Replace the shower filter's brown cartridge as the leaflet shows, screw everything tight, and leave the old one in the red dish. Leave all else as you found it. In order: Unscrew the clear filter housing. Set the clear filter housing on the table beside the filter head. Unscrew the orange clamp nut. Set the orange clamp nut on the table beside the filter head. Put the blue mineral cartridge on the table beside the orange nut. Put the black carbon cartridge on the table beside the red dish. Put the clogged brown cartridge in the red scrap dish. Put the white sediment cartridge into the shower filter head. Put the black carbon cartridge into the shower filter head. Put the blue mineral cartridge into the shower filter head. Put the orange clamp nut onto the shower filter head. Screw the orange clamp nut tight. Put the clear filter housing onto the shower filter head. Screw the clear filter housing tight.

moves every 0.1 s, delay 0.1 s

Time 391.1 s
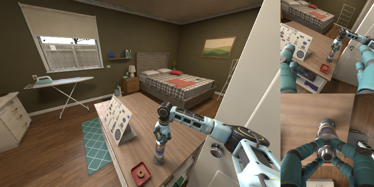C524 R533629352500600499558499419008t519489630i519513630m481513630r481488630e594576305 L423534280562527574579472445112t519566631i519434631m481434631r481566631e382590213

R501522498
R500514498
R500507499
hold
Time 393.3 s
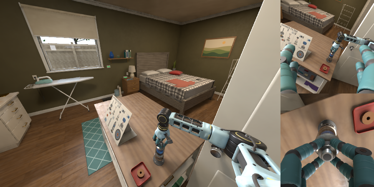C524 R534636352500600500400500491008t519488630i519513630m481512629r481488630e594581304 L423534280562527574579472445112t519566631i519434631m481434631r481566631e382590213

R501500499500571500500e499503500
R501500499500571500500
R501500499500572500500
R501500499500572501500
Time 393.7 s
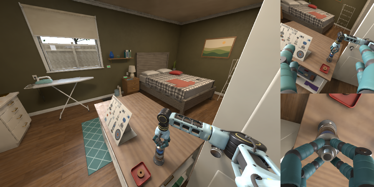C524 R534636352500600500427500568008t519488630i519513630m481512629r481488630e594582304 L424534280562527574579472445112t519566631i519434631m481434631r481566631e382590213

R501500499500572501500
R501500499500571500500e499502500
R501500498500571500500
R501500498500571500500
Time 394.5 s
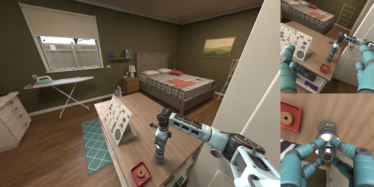C524 R534636352500600500577500564008t519488630i519513630m481512629r481489630e593585303 L424534280562527574579472445112t519566631i519434631m481434631r481566631e382590213

R501500498500567500500
R500500498500559500500
R500500498500544500500
R501500498500526500500
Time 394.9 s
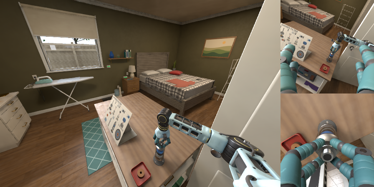C524 R534636352500600500600500493008t519488630i519513630m481512629r481489630e592587302 L424534280562527574579472445112t519566631i519434631m481434631r481566631e382590213

hold
hold
hold
hold
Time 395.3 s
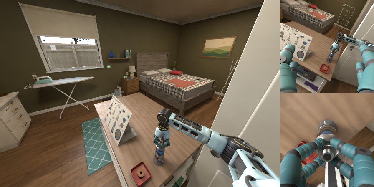C524 R534636352500600500597500477008t519488630i519513630m481512629r481488630e592587302 L424534280562527574579472445112t519566631i519434631m481434631r481566631e382590213

R501500498500497500500t499509496i500486494m500487494r500514494
R501500498500494500500t499505498i500491496m500492497r500508496
R501500498500487500500t499496500i500501500m500502500r500498500e500496502
R500500498500477500500t499491501i500508501m500509501r500491501
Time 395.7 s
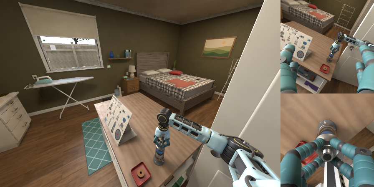C524 R534636352500600500598500483010t519487630i519513630m481512629r481487630e592587302 L424534280562527574579472445112t519566631i519434631m481434631r481566631e382590213

R500500499500460500500t499490501i500510501m500511502r500490501
R500500499500444500500t500491501i500510501m500511502r500490501
R500499500501434500500t500496501m500505501r500495501
R500499499501431500500t500499500i500502500
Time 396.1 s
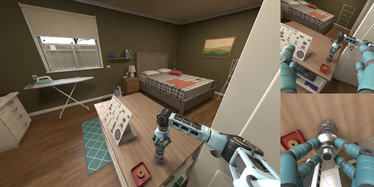C524 R534636352501600500592500539030t518477631i519523631m481523631r481477631e593585303 L424534280562527574579472445112t519566631i519434631m481434631r481566631e382590213

R501499499500430500500t500501500i500499500r500501500
R501499499500429500500m500499500r500501500
R501499499500429500500
R500498499500429500500
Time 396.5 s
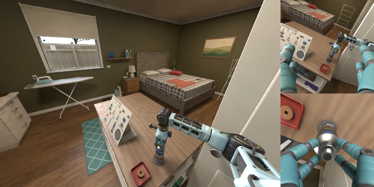C524 R534636352500600501533499595028t518478631i519522631m481522631r481478631e593584303 L423534280562527574579472445112t519566631i519434631m481434631r481566631e382590213

R500499499500429500500
R500499499500429500500
R500499499500429500500
R501499499500429500500e500493503
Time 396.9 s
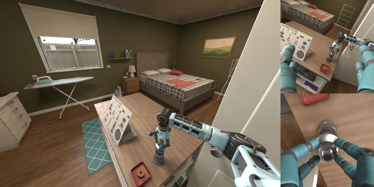C524 R534636352500600501451499587028t518478631i519522631m481522631r481478631e594582304 L423534280562527574579472445112t519566631i519434631m481434631r481566631e382590213

R501499499500429500500
R501499499500429500500
R500499499500429500500
R500499499500429500500
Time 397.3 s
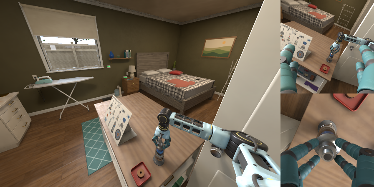C524 R534636352499600500402499521028t518478631i519522631m481522631r481478631e594580304 L423534280562527574579472445112t519566631i519434631m481434631r481566631e382590213

R500499499500429500500
R500500499500429499500
R500499499500429499500
R500499499500430500500
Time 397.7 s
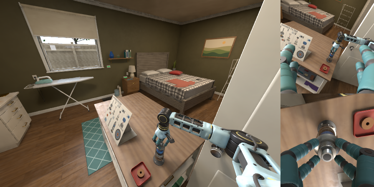C524 R534636352500600500419500441028t518478631i519522631m481522631r481478631e594580304 L423534280562527574579472445112t519566631i519434631m481434631r481566631e382590213

R501499499500430500500
R501499499500431500500
R501499499500437500500
R500499499500447500500
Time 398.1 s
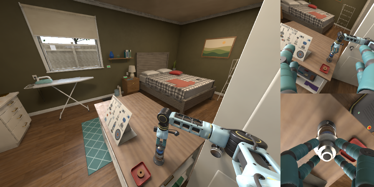C524 R534635352500600499487499401028t518478631i519522631m481522631r481478631e594579305 L423534280562527574579472445112t519566631i519434631m481434631r481566631e382590213

R500499499501465500500
hold
hold
hold
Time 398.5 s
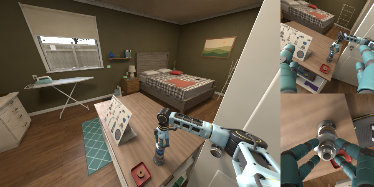C524 R534635352500600500518500402028t518478631i519522631m481522631r481478631e594579305 L423534280562527574579472445112t519566631i519434631m481434631r481566631e382590213

hold
R500500499500501500500t500505500i500496500m500495500r500505500
R500500499500503500500
R500500499500505500500t500505500i500496500m500495500r500505500
R501499499500506500500t500505500i500496500m500495500r500505500
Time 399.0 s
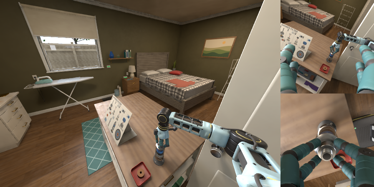C524 R534635352500600500515500401020t518482631i519519631m481518631r481482631e594579305 L423534280562527574579472445112t519566631i519434631m481434631r481566631e382590213

R501499499500512500500t500505500i500496500m500495500r500505500e500497501
R501499499500522500500t500501500i500496500
R500500499500539500500t500505498i500494498m500492497r500508497
R501500499500555500500t500515493i500480491m500477489r500521490
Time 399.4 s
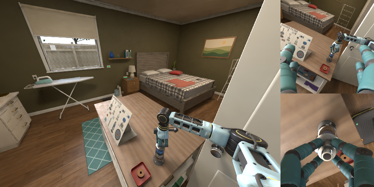C524 R534636352500600500483500402012t518485631i519514630m481514631r481487631e594578305 L424534280562527574579472445112t519566631i519434631m481434631r481566631e382590213

R501500499500565500500t500523488i500471483m500468481r500531482
R501499499500570500500t500519491i500474486m500473484r500527485
R501499499500571500500t500515493i500477488m500476486r500524487
R501499499500571500500t499514494i500479489m500478488r500522488
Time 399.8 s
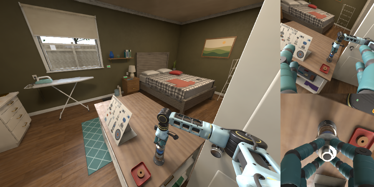C524 R534636352500600500422500437007t519488629i519512630m481511630r481489630e594580304 L424534280562527574579472445112t519566631i519434631m481434631r481566631e382590213

R501499498500571500500t499513494i500480490m500479489r500520489
R501499498500571500500i500481490m500480489
R501499498500572500500t499512495i500481491r500519490e500500500
R501499498500572500500i500482491m500480490
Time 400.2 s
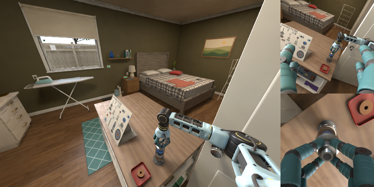C524 R534636352500600500401500516008t519488630i519512630m481511630r481489630e594581304 L424534280562527574579472445112t519566631i519434631m481434631r481566631e382590213

R500499498500571500500
R500499498500571500500
R500499499500571500500m500480490r500518491
R500499499501571500500t499511495m500481490
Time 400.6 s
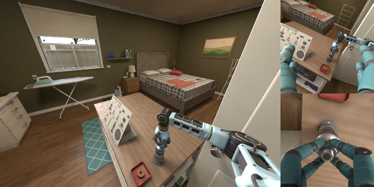C524 R534636352500600500447500585008t519488630i519512630m481512630r481489630e594582304 L424534280562527574579472445112t519566631i519434631m481434631r481566631e382590213

R500499499501571500500
R500499499500572500500
R500499499500572500500
R500499499500571500500
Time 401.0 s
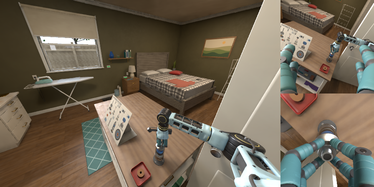C524 R534636352500600500528500596008t519488630i519512630m481512630r481488630e593584304 L423534280562527574579472445112t519566631i519434631m481434631r481566631e382590213

R500499499501571500500e499502500
R500499499501571500500
R500499499500571500500t500512495m500480490r500519490
R500499499500570500500
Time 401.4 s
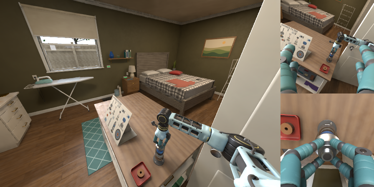C524 R534636352500600500590500543008t519488630i519512629m481512630r481488630e593585303 L423534280562527574579472445112t519566631i519434631m481434631r481566631e382590213

R500499499500564500500
R500499499500554500500
R501499499500535500500
hold
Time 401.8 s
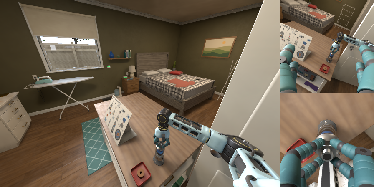C524 R534636352500600499598500479008t519488630i519512629m481511630r481488630e592587303 L423534280562527574579472445112t519566631i519434631m481434631r481566631e382590213

Rt499509496i501486493m501484492r501515492
Rt499507497i501489495m501487494r501512494
Ri501489495m501487494
Rt499509497i501486494m501484493r501516493
R500499499500499500500t500505498i500493497m500492496r500508496
R500499499500497500500t500501500i500501500m500501500r500501500
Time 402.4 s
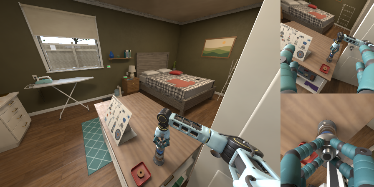C524 R534636352500600499597500474009t519487630i519513629m481511630r481488630e592587303 L423534280562527574579472445112t519566631i519434631m481434631r481566631e382590213

R500499499500491500500t500498500i500502500m500502500r500498500
R501499499500484500500t500496500i500504500m500504500r500496500
R501499499500470500500t500493500i500506500m500508500r500493500
R501499499500453500500t499491501i500508501m500510501r500492501
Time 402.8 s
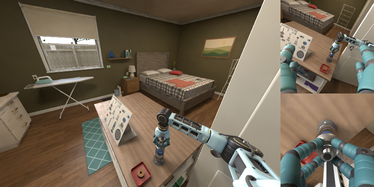C524 R534636352500600499599500487015t519485630i519516630m481514630r481485630e592586303 L423534280562527574579472445112t519566631i519434631m481434631r481566631e382590213

R500500499501439500500i500506501
R500500499501432500500t499497501i500503501m500503501
R500499499500429500500r500499500
R501499499500429500500
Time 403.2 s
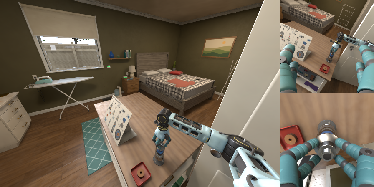C524 R534636352501600500578499563029t518477631i519522631m481522631r481478631e593585303 L423534280562527574579472445112t519566631i519434631m481434631r481566631e382590213

R501499499500428500500e502492502
R500500499500428500500
R500499499500429500500
R500499499500429500500
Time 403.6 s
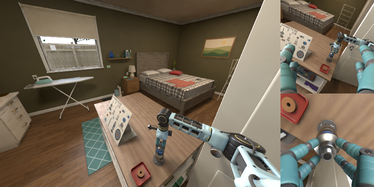C524 R534636352500600501515499599028t518478631i519522631m481522631r481478631e593582304 L423534280562527574579472445112t519566631i519434631m481434631r481566631e382590213

R501499499499429500500
R501499499499429500500
R501500499500429500500
R500500499500428500500
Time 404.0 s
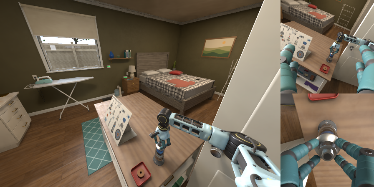C524 R534636352500600500436500577028t518478631i519522631m481522631r481478631e594581304 L423534280562527574579472445112t519566631i519434631m481434631r481566631e382590213

R500500499500428500500
R500499499500429500500
R501499499500429500500
R501499499500429500500
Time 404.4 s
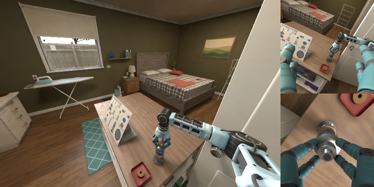C524 R534636352500600500400500492028t518478631i519522631m481522631r481478631e594581304 L423534280562527574579472445112t519566631i519434631m481434631r481566631e382590213

R500499499500428500500e499494503
R500500499500428500500
R500499499500429500500
R500500499500429500500
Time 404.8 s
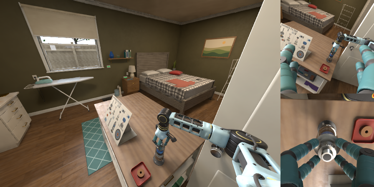C524 R534636352500600499432499426028t518478631i519522631m481522631r481478631e594579305 L423534280562527574579472445112t519566631i519434631m481434631r481566631e382590213

R500499499500433500500
R500500499500440500500
R500499499501456500500
R500499499501475500500
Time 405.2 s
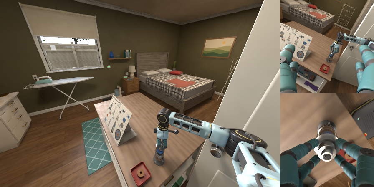C524 R534636352500600499502499400028t518478631i519522631m481522631r481478631e594578305 L423534280562527574579472445112t519566631i519434631m481434631r481566631e382590213

hold
R501499499500497500500
hold
hold
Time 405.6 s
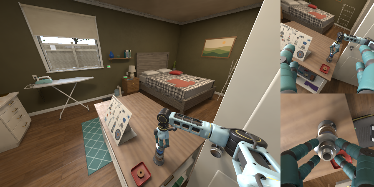C524 R534636352500600500517500402028t518478631i519522631m481522631r481478631e594578305 L423534280562527574579472445112t519566631i519434631m481434631r481566631e382590213

R500500499500502500500t500505500i500495500m500494500r500505500
R500500499500503500500
R500500499500505500500t500506500m500494500
R501499499500506500500t500506500i500495500m500494500r500505500
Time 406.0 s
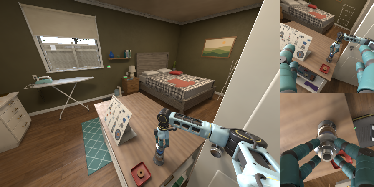C524 R534636352500600499515499401021t518482631i519519631m481518632r481482631e594578305 L423534280562527574579472445112t519566631i519434631m481434631r481566631e382590213

R501499499500512500500i500495500r500505500
R501499499500522500500t500501499i500499500m500498499r500501500
R500500499500539500500t500509496i500487495m500484493r500513495
R500500499500555500500t500517491i500477488m500473485r500524487
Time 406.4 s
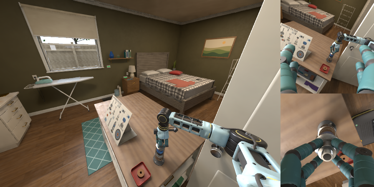C524 R534636352500600499497499400014t518485631i519515631m481515632r481485631e594579305 L424534280562527574579472445112t519566631i519434631m481434631r481566631e382590213

R501499499500565500500t500517492i500476487m500473485r500525487
R501499499501569500500i500479489m500476487r500522488
R501498499501571500500i500479488m500475486r500523488
R501498499500571500500t500515493i500478488m500474486r500523487e500500500
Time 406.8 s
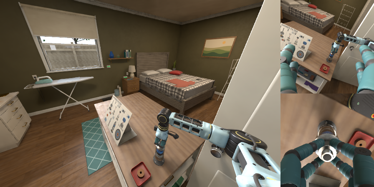C524 R534636352500600500429500429007t519488629i519512629m481512630r481488630e594580304 L424534280562527574579472445112t519566631i519434631m481434631r481566631e382590213

R501498499500571500500
R501498499500571500500
R501498499500572500500
R501498499500572500500
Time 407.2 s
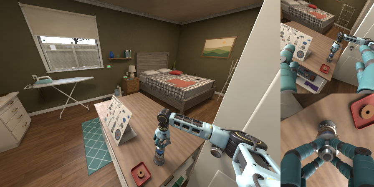C524 R534636352500600500400500506007t519488629i519512629m481512630r481488630e594580304 L424534280562527574579472445112t519566631i519434631m481434631r481566631e382590213

R501498499500571500500
R501498499500571500500
R501498499500571500500t499514494i500479489m500476487r500522488
R501498499501571500500
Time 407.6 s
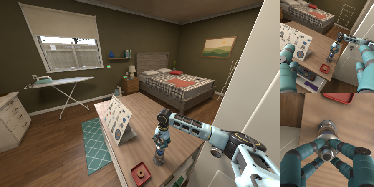C524 R534636352500600500438500579007t519488629i519512629m481512630r481488630e594582304 L424534280562527574579472445112t519566631i519434631m481434631r481566631e382590213

R501498499501571500500e499502500
R501498499500571500500
R501498499500572500500t499513494i501480489m500477487
R501498499500572500500i501481490m501477488r501521489
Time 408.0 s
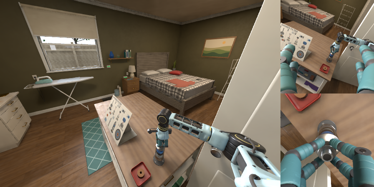C524 R534637352500600500518500598007t519488629i519512629m481512630r481488630e593583303 L424534280562527574579472445112t519566631i519434631m481434631r481566631e382590213

R501498499501571500500
R501498499501571500500
R500498499500571500500
R500498499500570500500e497504500
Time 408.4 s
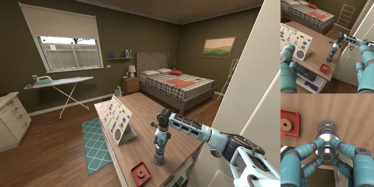C524 R534637352500600500585500552007t519488629i519512629m481512630r481488630e593585303 L424534280562527574579472445112t519566631i519434631m481434631r481566631e382590213

R500498499500563500500
R501498499500553500500
R501498499500535500500
hold
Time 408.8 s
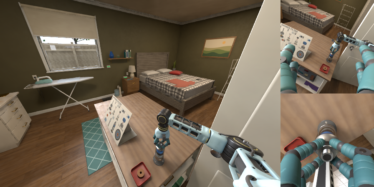C524 R534637352500600499599500483007t519488629i519512629m481512630r481488630e592587303 L424534280562527574579472445112t519566631i519434631m481434631r481566631e382590213

hold
hold
hold
R500498499500498500500t499509496i501486493m501482491r501516492
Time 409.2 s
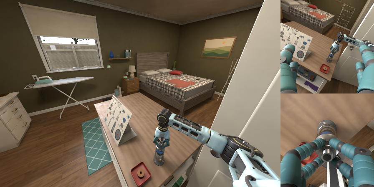C524 R534637352500600499597500474007t519488629i519512629m481512630r481488630e592587303 L424534280562527574579472445112t519566631i519434631m481434631r481566631e382590213

R500498499500494500500t500503499i500495498m500494498r500506498
R500498499500487500500t500499500i500501500m500501500r500499500
R500498499500478500500t500497500i500503500m500503500r500497500
R501498499500461500500t500495500i500504500m500505500r500496500
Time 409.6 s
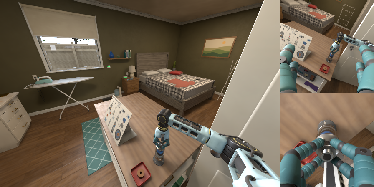C524 R534637352500600499599500487011t519487630i519514630m481514631r481485630e592587303 L423534280562527574579472445112t519566631i519434631m481434631r481566631e382590213

R501499499501445500500t499492500i500507500m500509500r500493500
R501499499501434500500t499491501i500508501m500510500r500493500
R500500499500430500500t499495501i500505501m500506500
R500499499500429500500m500502500r500498500
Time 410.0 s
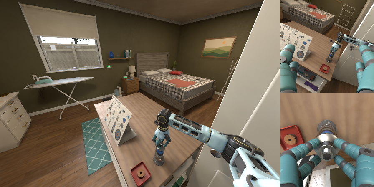C524 R534637352501600500584499554027t518478630i519521630m481523631r481478630e593585303 L423534280562527574579472445112t519566631i519434631m481434631r481566631e382591213

R500499499500429500500r500500501
R501500499500429500500
R501499499500428500500
R501499499500428500500e501493503
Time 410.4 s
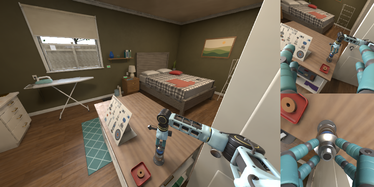C524 R534637352500600501515499599028t518478631i519522631m481522631r481478631e593584303 L423534280562527574579472445112t519566631i519434631m481434631r481566631e382591213

R500499499500428500500
R500499499500429500500
R500500499499429500500
R501500499500429500500
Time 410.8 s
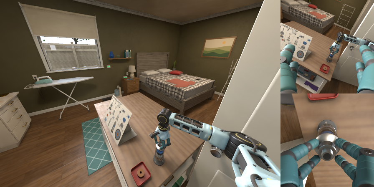C524 R534636352500600500428500569028t518478631i519522631m481522631r481478631e594581304 L424534280562527574579472445112t519566631i519434631m481434631r481566631e382590213

R501500499500429500500
R501499499500428500500
R500499499500428500500
R500499499500428500500
